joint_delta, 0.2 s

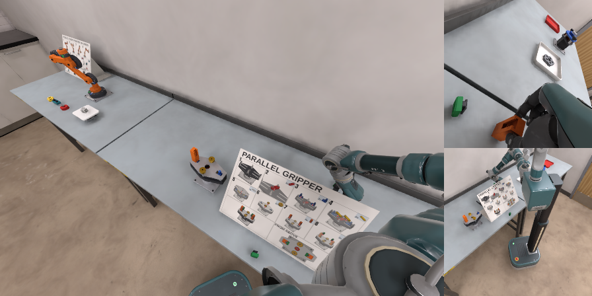R joints 79 91 -123 92 -111 78 -22, 222 -590 864, 1 1 -100, -83 -55 -1, 9, tips 15 29 124, 16 62 125, 6 43 73, -10 40 65, -21 39 58. Torso joints 799. Base. Camera 124 -35 1517, 61 -23 -76, -36 -93 0

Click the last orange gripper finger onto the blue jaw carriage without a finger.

R500500500500500500500491t504532486i506470486m500500497r500500497l501500497 B500500500
